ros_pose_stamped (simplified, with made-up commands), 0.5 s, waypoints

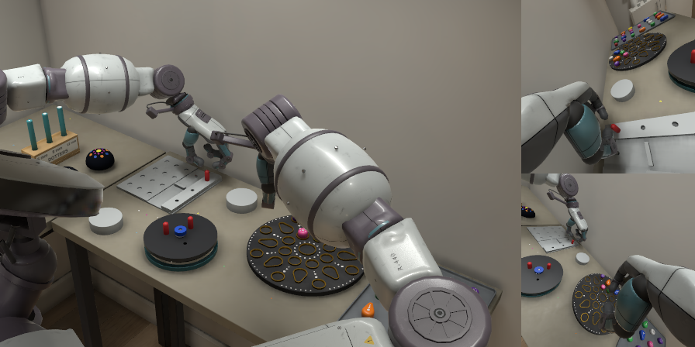R 679 96 235, 0 -1 -100, 78 62 -1, 13, tips 24 35 133, 26 82 135, 9 54 93. L 789 514 53, 1 0 -100, -63 77 -1, 10, tips 25 -37 133, 26 -80 135, 8 -54 93. Camera 20 -719 962, 51 67 -54, 80 -60 2
right_pose: {position: {x: 0.6793, y: 0.0964, z: 0.2346}, orientation: {x: 0.435, y: 0.900, z: -0.005, w: 0.001}}
right_gripper: {position: 0.0128}
right_thumb: {thumb_x: 0.0244, thumb_y: 0.0347, thumb_z: 0.1334}
right_index: {index_x: 0.0259, index_y: 0.0816, index_z: 0.1354}
right_middle: {middle_x: 0.0089, middle_y: 0.0542, middle_z: 0.0931}
left_pose: {position: {x: 0.7885, y: 0.5140, z: 0.0526}, orientation: {x: -0.337, y: 0.941, z: -0.003, w: 0.004}}
left_gripper: {position: 0.0097}
left_thumb: {thumb_x: 0.0246, thumb_y: -0.0369, thumb_z: 0.1327}
left_index: {index_x: 0.0262, index_y: -0.0799, index_z: 0.1350}
left_middle: {middle_x: 0.0083, middle_y: -0.0541, middle_z: 0.0932}

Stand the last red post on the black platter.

right_pose: {position: {x: 0.6793, y: 0.0964, z: 0.2351}, orientation: {x: 0.436, y: 0.900, z: -0.006, w: 0.002}}
right_thumb: {thumb_x: 0.0243, thumb_y: 0.0350, thumb_z: 0.1334}
right_index: {index_x: 0.0256, index_y: 0.0803, index_z: 0.1355}
right_middle: {middle_x: 0.0089, middle_y: 0.0549, middle_z: 0.0926}
left_pose: {position: {x: 0.7833, y: 0.5104, z: 0.0286}, orientation: {x: -0.333, y: 0.943, z: -0.002, w: 0.004}}
left_gripper: {position: 0.0096}
left_thumb: {thumb_x: 0.0245, thumb_y: -0.0368, thumb_z: 0.1327}
left_index: {index_x: 0.0259, index_y: -0.0800, index_z: 0.1352}
left_middle: {middle_x: 0.0083, middle_y: -0.0541, middle_z: 0.0934}
